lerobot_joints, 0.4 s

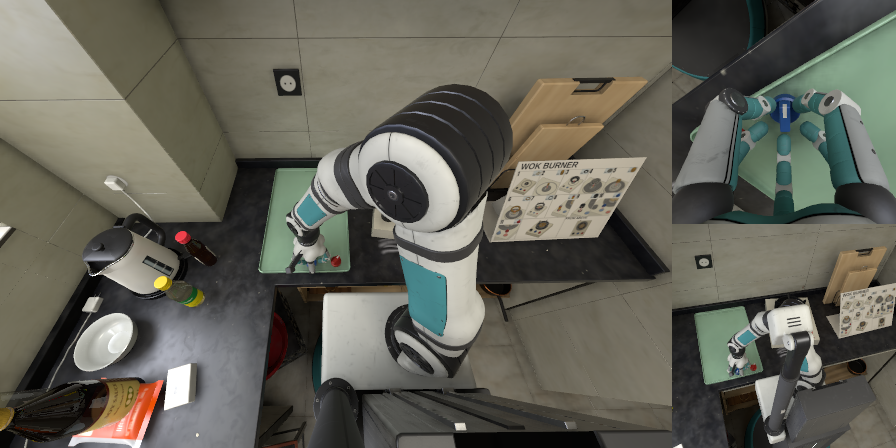R joints -45 17 134 0 29 39, 323 266 32, 0 0 -100, 99 11 0, 40, tips 0 -28 146, 27 -8 147, 17 23 147, -16 22 147, -26 -9 147. Torso joints 587. Base. Camera 10 188 759, 53 -1 -85, -1 -100 0
{"j1.pos": -45.3, "j2.pos": 17.4, "j3.pos": 133.8, "j4.pos": 0.0, "j5.pos": 28.6, "j6.pos": 39.3, "grip.pos": 25, "thumb_x.pos": 0.0, "thumb_y.pos": -27.9, "thumb_z.pos": 146.4, "index_x.pos": 27.2, "index_y.pos": -8.5, "index_z.pos": 146.6, "middle_x.pos": 16.5, "middle_y.pos": 22.5, "middle_z.pos": 146.8, "ring_x.pos": -16.3, "ring_y.pos": 22.3, "ring_z.pos": 146.8, "little_x.pos": -26.2, "little_y.pos": -8.7, "little_z.pos": 146.9, "t1.pos": 587.4, "forward.pos": 0.0, "left.pos": 0.0, "turn_left.pos": 0.0}

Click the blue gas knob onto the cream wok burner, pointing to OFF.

{"j1.pos": -45.3, "j2.pos": 17.4, "j3.pos": 133.8, "j4.pos": 0.0, "j5.pos": 28.6, "j6.pos": 39.3, "grip.pos": 16, "thumb_x.pos": 0.0, "thumb_y.pos": -20.5, "thumb_z.pos": 146.4, "index_x.pos": 19.6, "index_y.pos": -6.3, "index_z.pos": 146.6, "middle_x.pos": 11.9, "middle_y.pos": 16.3, "middle_z.pos": 146.8, "ring_x.pos": -11.7, "ring_y.pos": 15.6, "ring_z.pos": 146.9, "little_x.pos": -17.4, "little_y.pos": -5.4, "little_z.pos": 147.0, "t1.pos": 587.4, "forward.pos": 0.0, "left.pos": 0.0, "turn_left.pos": 0.0}
